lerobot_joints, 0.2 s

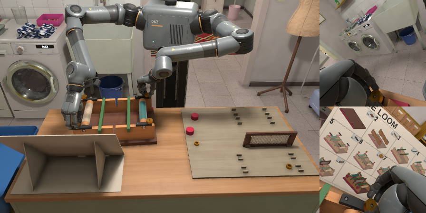R joints 84 71 -103 95 58 -34 64, 696 -278 127, 4 -1 -100, 100 4 4, 26, tips 16 24 124, 25 64 124, 6 68 125, -14 43 56. L joints 81 52 -82 117 117 -49 -50, 405 -45 127, -2 -4 -100, 47 88 -4, 19, tips 16 -29 123, 25 -66 124, 6 -63 124, -14 -43 56. Torso joints 705. Base. Camera 1439 229 839, -79 -16 -60, -21 98 1
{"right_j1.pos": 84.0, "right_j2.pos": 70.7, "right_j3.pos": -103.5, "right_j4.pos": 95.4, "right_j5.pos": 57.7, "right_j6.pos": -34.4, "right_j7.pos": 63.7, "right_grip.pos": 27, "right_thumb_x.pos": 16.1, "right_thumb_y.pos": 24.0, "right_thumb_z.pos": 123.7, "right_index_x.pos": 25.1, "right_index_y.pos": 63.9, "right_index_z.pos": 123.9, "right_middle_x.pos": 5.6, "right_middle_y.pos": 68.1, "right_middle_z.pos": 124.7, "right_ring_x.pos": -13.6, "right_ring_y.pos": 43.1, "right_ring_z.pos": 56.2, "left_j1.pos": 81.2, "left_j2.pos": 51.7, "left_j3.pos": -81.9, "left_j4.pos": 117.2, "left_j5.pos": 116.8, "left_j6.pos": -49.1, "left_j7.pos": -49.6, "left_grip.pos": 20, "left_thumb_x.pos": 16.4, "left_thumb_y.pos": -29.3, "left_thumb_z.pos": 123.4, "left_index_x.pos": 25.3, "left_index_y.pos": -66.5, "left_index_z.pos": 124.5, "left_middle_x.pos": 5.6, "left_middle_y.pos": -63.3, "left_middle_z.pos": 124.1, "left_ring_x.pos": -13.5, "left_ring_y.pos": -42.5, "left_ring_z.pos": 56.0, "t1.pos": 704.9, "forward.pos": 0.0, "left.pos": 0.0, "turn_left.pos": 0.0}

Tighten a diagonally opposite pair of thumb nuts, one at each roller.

{"right_j1.pos": 86.3, "right_j2.pos": 71.1, "right_j3.pos": -105.9, "right_j4.pos": 93.1, "right_j5.pos": 75.2, "right_j6.pos": -25.4, "right_j7.pos": 37.7, "right_grip.pos": 37, "right_thumb_x.pos": 15.7, "right_thumb_y.pos": 19.7, "right_thumb_z.pos": 122.8, "right_index_x.pos": 26.1, "right_index_y.pos": 71.9, "right_index_z.pos": 124.9, "right_middle_x.pos": 5.6, "right_middle_y.pos": 72.1, "right_middle_z.pos": 124.7, "right_ring_x.pos": -13.6, "right_ring_y.pos": 40.1, "right_ring_z.pos": 62.2, "left_j1.pos": 81.1, "left_j2.pos": 51.7, "left_j3.pos": -81.9, "left_j4.pos": 117.2, "left_j5.pos": 116.8, "left_j6.pos": -49.0, "left_j7.pos": -49.6, "left_grip.pos": 4, "left_thumb_x.pos": 18.8, "left_thumb_y.pos": -44.3, "left_thumb_z.pos": 119.4, "left_index_x.pos": 24.3, "left_index_y.pos": -56.4, "left_index_z.pos": 121.5, "left_middle_x.pos": 5.6, "left_middle_y.pos": -59.4, "left_middle_z.pos": 122.9, "left_ring_x.pos": -13.4, "left_ring_y.pos": -42.6, "left_ring_z.pos": 55.9, "t1.pos": 705.3, "forward.pos": 0.0, "left.pos": 0.0, "turn_left.pos": 0.0}
